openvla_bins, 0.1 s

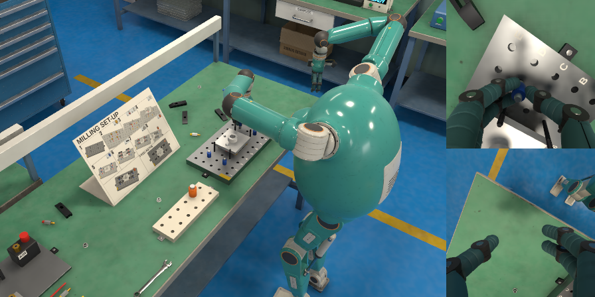R 426 -298 2089, -2 75 66, -4 66 -75, 56, tips 0 -37 145, 12 35 147, -12 35 146. L 81 -124 2026, -6 75 66, 100 10 -2, 6, tips 0 13 145, 12 -9 146, -12 -12 146. Base. Camera 1311, 1 -75 -66

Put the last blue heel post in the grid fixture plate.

128 128 128 128 128 128 113 128 128 128 128 128 128 128 128 128 128 129 128 128 128 128 0 128 128 128 128 128 128 128 128 128 128 128 128
